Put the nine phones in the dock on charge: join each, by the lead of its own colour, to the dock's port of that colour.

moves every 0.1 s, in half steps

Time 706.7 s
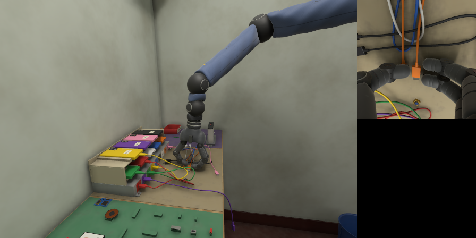C513 R507596429486599495596512474019t500478660i515520661m485520660e599449473

R504496500t500500499
Rt500501498
R501502498
R501508498
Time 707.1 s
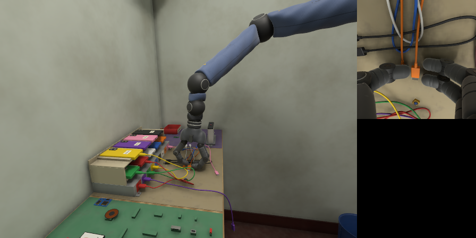C513 R507596430486599495596512474019t500478659i515520661m485520660e599449473

R502510496
R501508498
Rt500500501
hold
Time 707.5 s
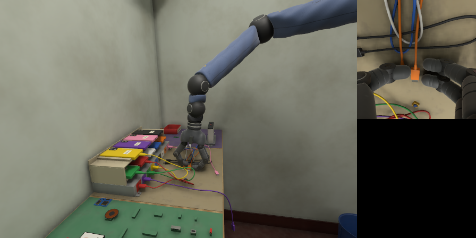C513 R507597429486599495596512474018t500479658i515519660m485520660e599450473

hold
R501502498
Rt500503501i500496500m500496500
Rt500504501i500495500m500495500
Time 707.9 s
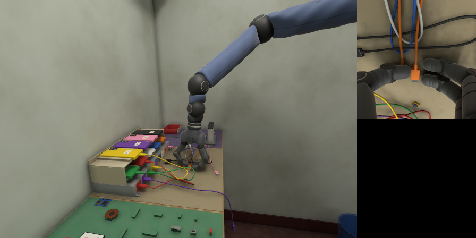C513 R507597430486599495596512474016t500480658i515519660m485519660e599450473

Ri500495500m500495500
Rt500499501i500495500m500498500
R501500498t500497501i500495500m500501500
Ri500495500
